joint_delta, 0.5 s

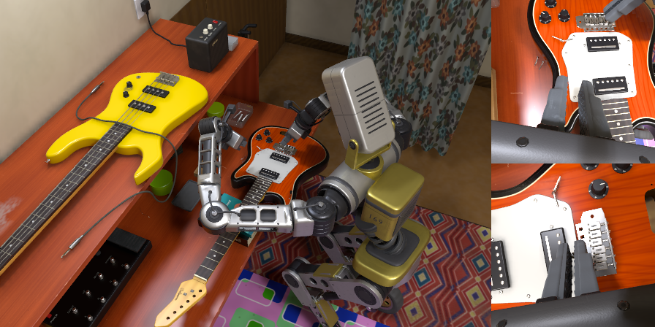R joints 85 39 -74 131 -112 90 -106, 399 -72 120, 45 20 -87, 26 -96 -8, 5. L joints 90 46 -68 95 -63 81 -40, 459 103 211, 0 -63 -77, -100 3 -2, 14. Torso joints 223. Base. Camera -360 962 1368, 47 -50 -73, -75 -66 -3

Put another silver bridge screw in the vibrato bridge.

R473522475526467494507495 L500500500501500500501500 B500500500
